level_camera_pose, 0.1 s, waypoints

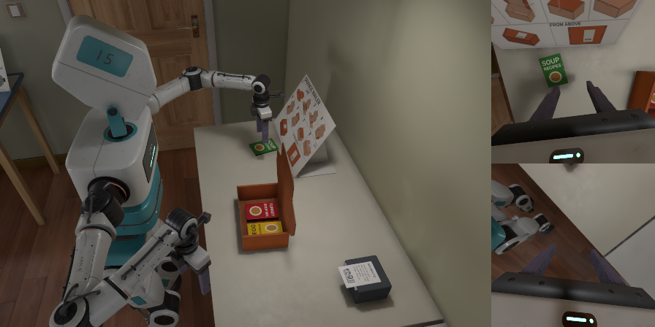R -171 978 582, 0 100 0, 74 0 -67, 89. L 52 1012 1301, 3 100 4, 27 3 -96, 68. Base. Camera 1156, -1 67 74, 100 2 0
R457744395500600500574500433089 L513753575503600504527503404068 B500500500

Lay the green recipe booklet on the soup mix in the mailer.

R458744395 L515753588503600505528504404068
